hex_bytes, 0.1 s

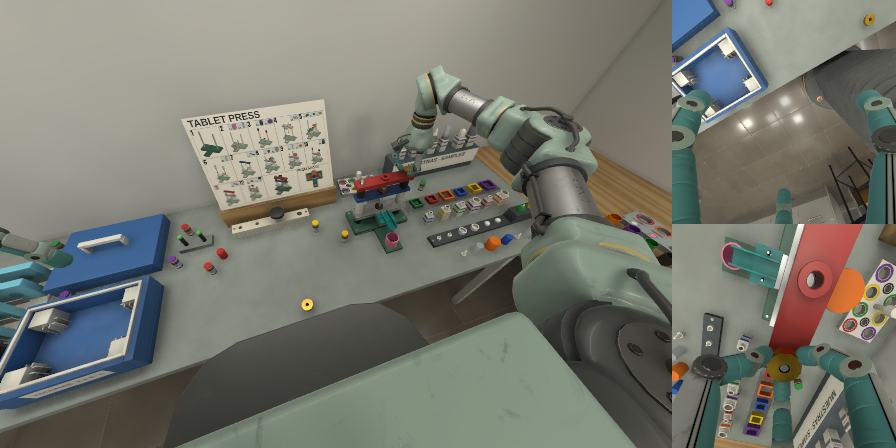R 235 455 595, 0 100 0, -10 0 100, 27, tips 0 -20 146, 18 11 146, -21 9 146. L -408 232 108, 0 100 0, 95 0 31, 142, tips 0 82 147, 71 -41 147, -71 -41 147. Base. Camera 683, 0 78 63, 100 0 0

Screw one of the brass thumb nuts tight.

80080080080380D7E1EA68007BC81E84E82C82D7A2829833800800800800800800000800800800800800800800800800800800800
